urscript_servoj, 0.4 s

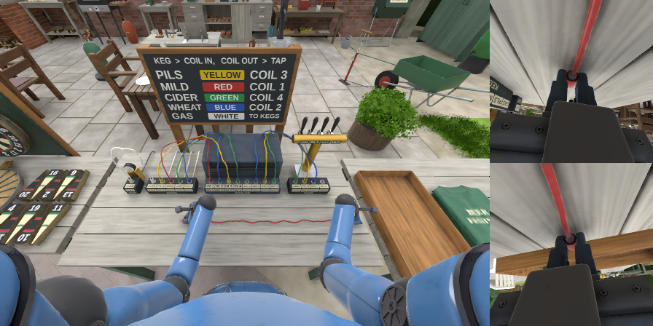R joints 30 12 73 -34 -70 -108, 441 -557 24, -3 -59 -80, 100 -6 1, 15. L joints -9 2 85 -36 -93 -80, 444 289 25, 1 59 -81, -100 0 -1, 15. Torso joints 795. Base. Head 0 50. Camera 108 0 877, 64 0 -77, 0 -100 0
servoj([0.5188, 0.2014, 1.2739, -0.5986, -1.2148, -1.8902]) # right
rq_move(216) # right
servoj([-0.1602, 0.0390, 1.4804, -0.6276, -1.6155, -1.3996]) # left
rq_move(214) # left
set_torso([0.795])
set_base([0.000, 0.000, 0.0000])
set_head([-0.0012, 0.8799])

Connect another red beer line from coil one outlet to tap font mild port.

servoj([0.5679, 0.1952, 1.4906, -0.3809, -1.4147, -1.9107]) # right
rq_move(255) # right
servoj([-0.0950, 0.0049, 1.7213, -0.4746, -1.7047, -1.3617]) # left
rq_move(255) # left
set_base([0.000, 0.000, -0.0002])
set_head([0.0003, 0.8799])
